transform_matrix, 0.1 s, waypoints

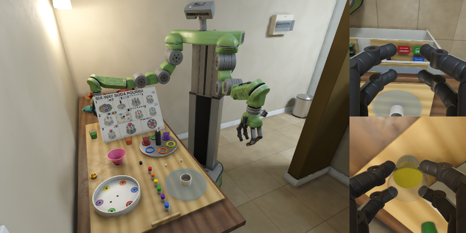R 549 -536 89, 1 0 -100, -31 95 0, 28, tips 18 -21 146, 18 22 146, -18 21 146, -18 -22 146. L 495 476 193, 0 0 -100, 55 84 0, 26, tips 19 21 146, 18 -21 146, -18 -21 146, -18 22 146. Base. Camera 1322 587 719, -75 -47 -46, -53 85 -1
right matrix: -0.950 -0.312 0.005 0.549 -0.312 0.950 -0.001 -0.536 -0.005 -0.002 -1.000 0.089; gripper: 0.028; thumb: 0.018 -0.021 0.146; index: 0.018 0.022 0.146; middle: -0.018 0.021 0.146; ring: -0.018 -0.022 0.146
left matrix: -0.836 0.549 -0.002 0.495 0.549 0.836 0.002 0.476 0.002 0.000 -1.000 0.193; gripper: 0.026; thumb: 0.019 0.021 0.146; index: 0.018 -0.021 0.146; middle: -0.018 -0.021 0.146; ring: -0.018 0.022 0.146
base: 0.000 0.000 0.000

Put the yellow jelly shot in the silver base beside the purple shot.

right matrix: -0.953 -0.303 0.004 0.549 -0.303 0.953 0.001 -0.536 -0.004 0.000 -1.000 0.116; gripper: 0.013; thumb: 0.018 -0.016 0.145; index: 0.018 0.015 0.144; middle: -0.018 0.014 0.144; ring: -0.018 -0.014 0.145
left matrix: -0.830 0.558 -0.002 0.495 0.558 0.830 -0.002 0.477 0.001 -0.003 -1.000 0.192; thumb: 0.019 0.022 0.146; middle: -0.018 -0.020 0.146
